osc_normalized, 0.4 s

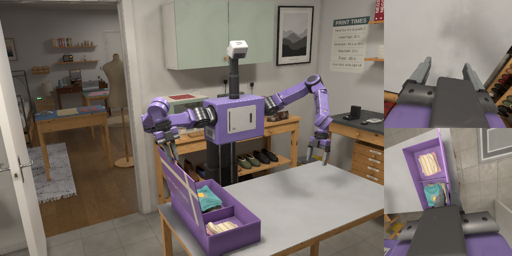R 461 -566 342, 25 13 -96, -3 -99 -14, 16. L 469 239 161, 3 -17 -98, -99 -17 0, 80. Base. Camera 1524 -966 786, -87 40 -27, 43 90 -5

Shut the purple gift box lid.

[0.006, 0.146, 0.016, -0.120, 0.018, -0.002, 0.66, 0.000, 0.000, 0.000, 0.000, 0.000, 0.000, -0.70, 0.000, 0.000, 0.000]
